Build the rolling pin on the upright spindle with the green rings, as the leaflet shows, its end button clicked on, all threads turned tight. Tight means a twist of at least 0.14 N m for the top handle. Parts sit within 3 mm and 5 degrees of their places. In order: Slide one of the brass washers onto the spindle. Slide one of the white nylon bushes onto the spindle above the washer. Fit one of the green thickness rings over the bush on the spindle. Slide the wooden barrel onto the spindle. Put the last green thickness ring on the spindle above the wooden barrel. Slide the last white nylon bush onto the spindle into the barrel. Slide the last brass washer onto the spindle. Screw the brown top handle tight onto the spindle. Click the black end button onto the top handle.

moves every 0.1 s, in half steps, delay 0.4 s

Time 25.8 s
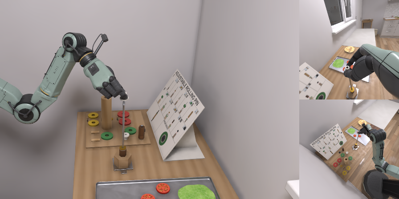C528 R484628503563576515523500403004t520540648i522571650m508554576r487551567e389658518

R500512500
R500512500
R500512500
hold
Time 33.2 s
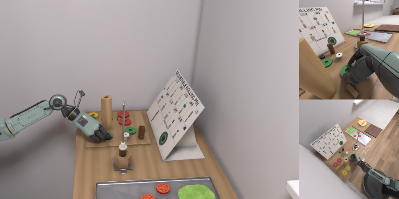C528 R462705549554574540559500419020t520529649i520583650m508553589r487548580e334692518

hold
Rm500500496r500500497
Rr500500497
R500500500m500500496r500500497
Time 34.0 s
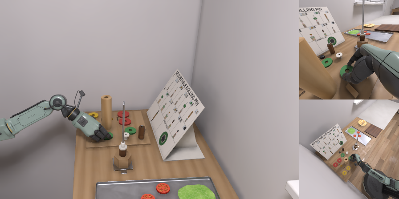C528 R462705549554574540559500419020t520528649i520581650m508553583r487549574e334692518

R508424471500504500500m500501499r500501499
R510410464498504501500m500500501
R511404461498504501500r500500501
R512402459500506500500t501507498i501492498r500501500
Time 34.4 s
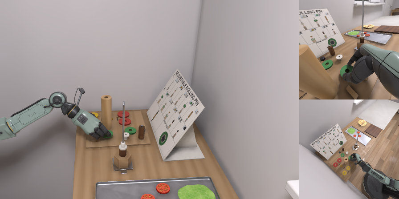C528 R462700548554574540559500419020t520529649i520582650m509553579r487550571e336691519

R512402459500508500500t501509498i501491498m500500499r500501499
R512402459500508500500t501510498i501490498m500501498
R515402460500508500500t501511498i501489498r500500498
R515402460498508501500t501513497i502488497
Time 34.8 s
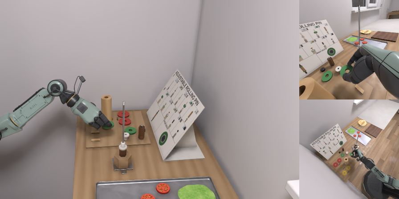C528 R464681540555574538556500417020t519528649i520581650m509553578r487550570e344689520

R516402459498510501500t501511498i502490497m500500499r500500499
R518404457500510500500t501507499i501493498
R521410455500510500500t500506499i500495499m500500501r500500501
R526416451500510500500m500499502r500500502
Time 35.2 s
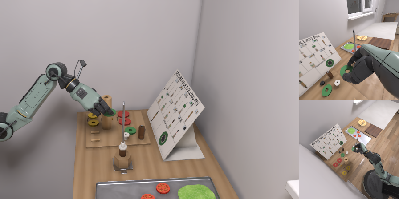C528 R467660531558574535551500414020t519528649i520581650m509554577r487551569e358682521

R531430447500510500500m500499503r500499502
R535446446500508500500r500499502
R537472447500506500500
R536492449499506498500
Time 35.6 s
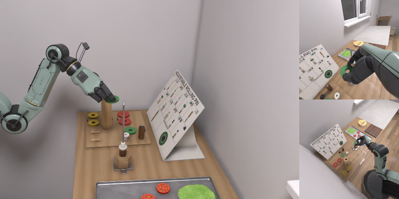C528 R471639521560574530545500411020t519528649i520581650m509554576r487551568e374672521

R529504459i501494499
R521506470t501507498i501492498
R511506483t501506499i501494499m500501499r500501499
R502502495
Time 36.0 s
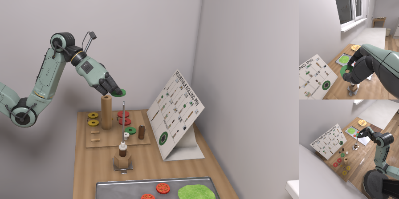C528 R478627509561574527540501408020t519528649i520582650m509553579r487550570e385662516

Rm499500500
Rr500499501
Rm500499501
R500506500
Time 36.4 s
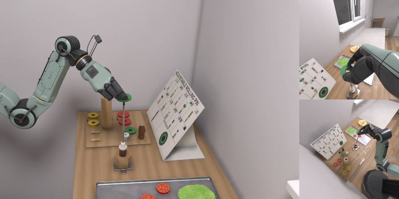C528 R483628502562574526538500408020t519528649i520581650m509553579r487550570e387661512

R499512498
R499524498
R500536500
R500554500
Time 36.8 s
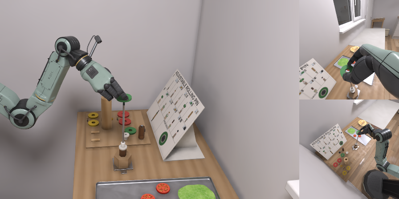C528 R483628502562574526538500408020t519528649i521581651m508553579r487550570e386661512

R500568500
R500576500
R500578500
R498580501
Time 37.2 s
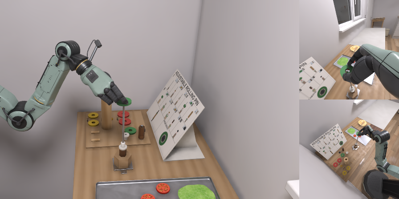C528 R483633502562574526538500408020t519528649i521581651m508553579r487550571e383664512

R498580501
R498580501
R499578498
R499570498
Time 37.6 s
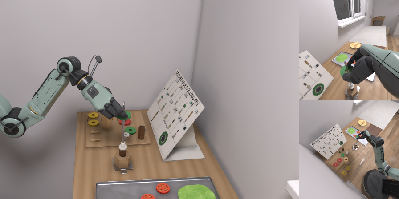C528 R484649502562574526538500408020t519528649i521582651m508553579r487550571e374672512

R500560500
R498542501
R498528501
R500518500
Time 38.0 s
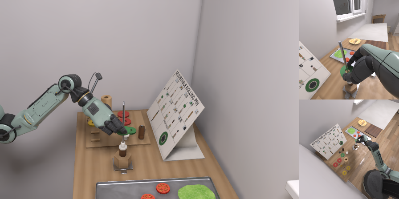C528 R483667502562574526538500408020t519528649i521582651m508553579r487550571e364679511

R500516500
R500510500
hold
hold
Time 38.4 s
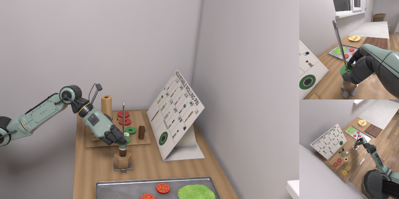C528 R483677502562574526538500408020t519528649i521582651m508553579r487550571e359682511

hold
R500506500
R500514500
R500518500
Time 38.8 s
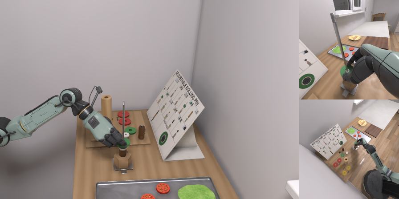C528 R483680502562574526538500408020t519528649i521582651m508553579r487550571e358683511

R500516500t500505499m500500501
R498510501t500503499i500498499m500500503r500500502
Rt500498500i499504500r500499506
Rt500495500i499508500m500500508r500498508
Rt500494500i499508500r500499506
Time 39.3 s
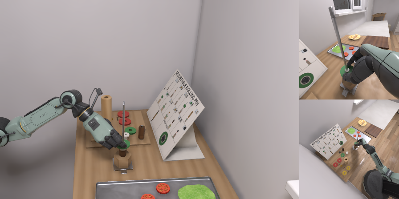C528 R483682502562574526538500408020t519528649i521582651m508553579r487550571e357683511

Rm499500506r500500504
hold
Rm500500502r500500501
Rm500500501
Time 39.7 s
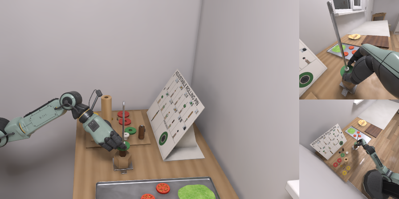C528 R483683502562574526538500408022t519527649i520585650m508552583r487549576e357684511

hold
Ri500499500
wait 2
R487490494
R475480490t500498500i500501500
R467478498t500495500i500505500
R466480511500498500500t500492500i500508499
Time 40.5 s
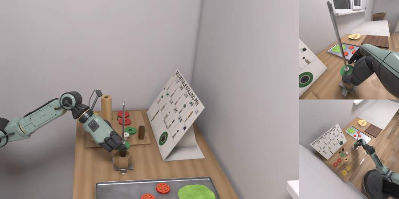C528 R483683502562574526538500408030t519523648i520590650m508552589r487549580e357684511

R462482536501494497500t500493500
R457486560505490496500t500495500i500504500
R454488576506486493500
R453490585505482492500
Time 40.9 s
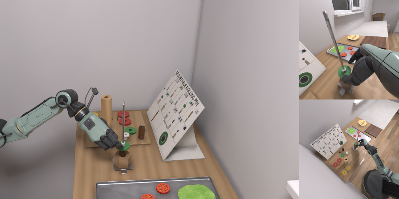C528 R479680501562574526538500408032t519521648i520591650m508552589r487549580e354685511

R453492589505480492500
R456494592507480491500
R459496593507480491500
R463496592507480491500
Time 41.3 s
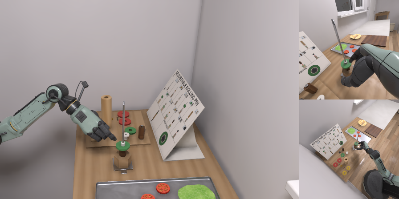C528 R469677513563571532544501410042t519514648i520598650m508552590r487549580e347688513

R467498586507482491500
R469500581505484492500
R473500575506486493500
R478500564505490496500
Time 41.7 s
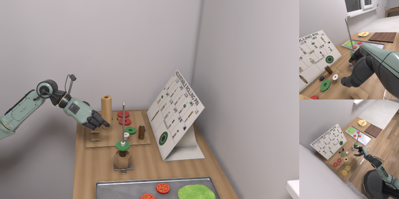C528 R459675533562565543557501418043t519514648i520598650m508552589r487549580e336691515

R485500551503492497500
R493500537
R497500520
R500500506
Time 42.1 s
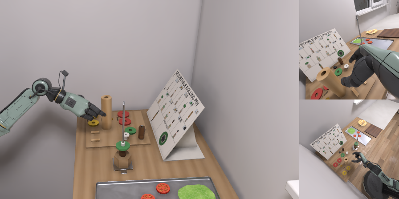C528 R452674552561559553566500425043t519514648i520598650m508552589r487549580e330693517

hold
hold
R510506509
R520512518
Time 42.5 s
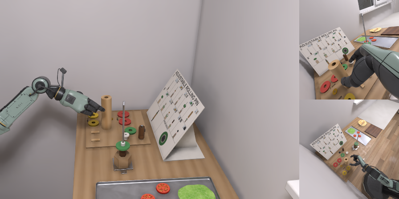C528 R450674561560558556568500427043t519514648i520598650m508552590r487549580e329693518

R527516526
R528518528
R524514523
R517510515t500503500i500498500
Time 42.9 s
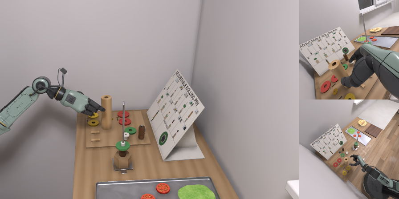C528 R451675561560558556568500427043t519514648i520598650m508552590r487549580e330693518

R513506512t500506500i500495500
R511504513t500506500
R507502508t500505500i500495500
Rt500504500i500495500
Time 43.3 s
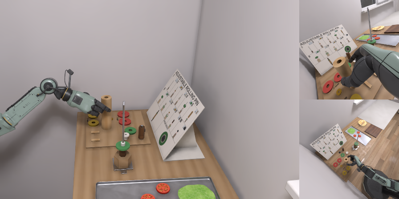C528 R457678567559558556568500427043t519514648i520598650m508552590r487549580e334691521

Rt500503500i500495500
Rt500503500i500495500
Rt500503500i500495500
Rt500504500i500495500
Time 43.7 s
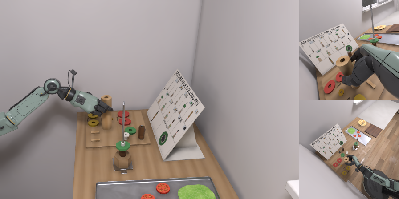C528 R459680569559558556568500427034t519519648i520593650m508552589r487549580e336691522

Rt501499500i500498500
Rt501507499i501493498m500500499r500500499
Rt502515498i502485497m500500496r500500496
Rt502522496i503480495
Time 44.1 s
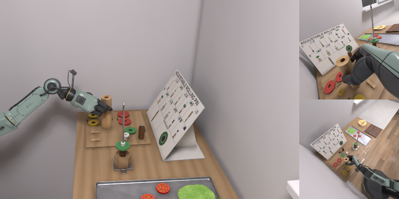C528 R459679569560558556568500427029t519522649i520588650m508552589r487549580e336691522

Rt501521496i502481496m500500496r500500496
Rt501521495i502480495m500500496r500500497
R500496500m500500496r500500497
R500488500m500500496r500500497
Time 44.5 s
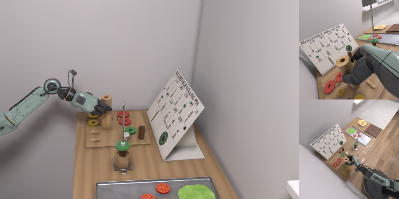C528 R459680569559558556568500427027t520523649i520586650m508552587r487549578e336691522

R501476497t502521496m500500496r500501497
R502460489
R507444478500502500500m500500497r500501497
R510428466500504500500m500501497r500501497
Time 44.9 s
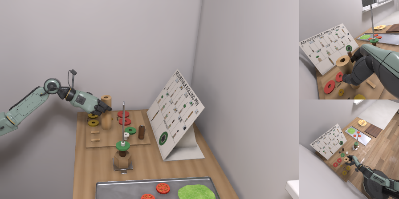C528 R459679569559558556568500427026t519524648i520586650m508552582r487549573e336691522

R514418454500506500500
R518414446500506500500
R519414443500506500500m500501499r500501499
R518412442499506498500
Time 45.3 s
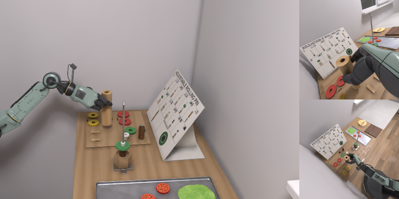C528 R460669566560558555568500426026t519524648i520585650m508552578r487550570e339690523

R518414442500506500500
R517414440500508500500
R517414440500510500500
R520416441500514500500
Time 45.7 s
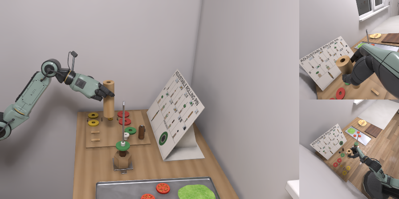C528 R464651554563558553564500423027t519524648i520585650m508554576r487551568e351685525

R520416441500514500500
R520418441498514501500
R521418438500516500500
R522422436499518498500
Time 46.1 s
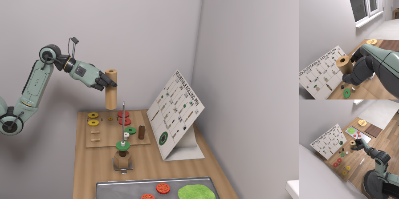C528 R468632540566557548559500419027t519524648i520585650m508554576r487551568e365677524

R524428435499516498500
R525440437500514500500
R525454437500512500500
R526474439499510498500
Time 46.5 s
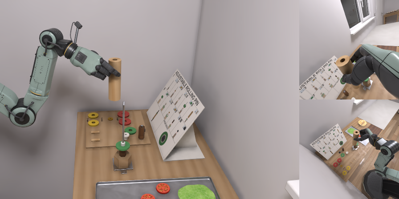C528 R473614526571557541549500413027t519524648i520585650m508554576r487551568e381665523

R525490443499508498500
R521502455
R513506467500502500500
R505504481
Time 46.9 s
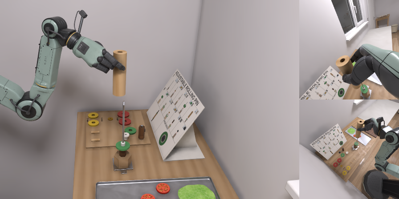C528 R479602512575558533541500409027t519524648i520585650m508554576r487551568e391654518

R500500496
hold
hold
R500504500
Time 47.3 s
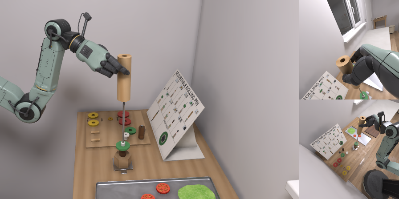C528 R484603502576558531538500407027t519524648i520586650m508554576r487551568e393653511

R500510500502500499500
R500522500
R498534501
R498552501
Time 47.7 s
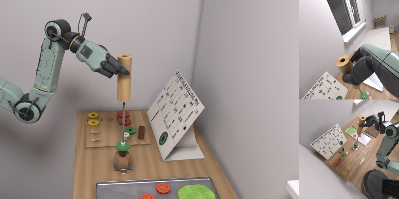C528 R484603502576557531538500407027t519524648i520585650m508554576r487551568e393653511

R498568501
R500576500
R500578500
R500580500
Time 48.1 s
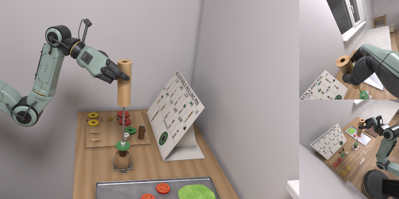C528 R484609502576557531538501407027t519524648i520585650m508554576r487551568e390657511

R498580501
R497578499
R497576499
R500570500
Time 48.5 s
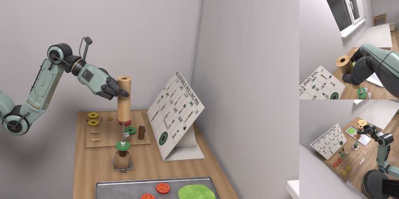C528 R484627503576557531538501407027t519524648i520585650m508554576r487551568e380667511

R500560500
R498542501
R497526499
R498516501
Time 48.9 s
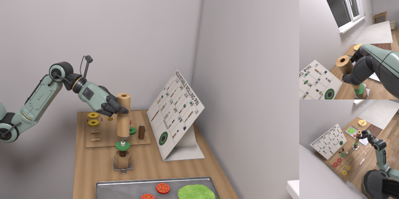C528 R484644502576557531538501407027t519524648i520585650m508554576r487551568e369677510

R498516501
R500508500
hold
hold
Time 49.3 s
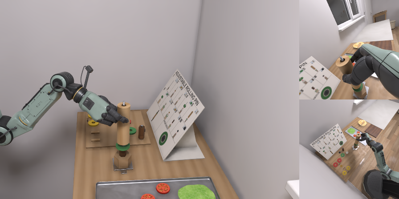C528 R484653502576557531538501407027t519524648i520585650m508554576r487551568e362681510

hold
hold
R498506501
R500514500t501516497i502485497
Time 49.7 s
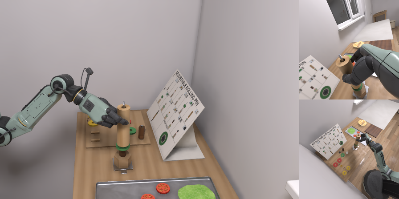C528 R484654502576557531538501407027t519524648i520585650m508554576r487551568e361681510

R500510500t501505499i501495499
Rt500499500i500501500
hold
Rt500499500
Ri500501500
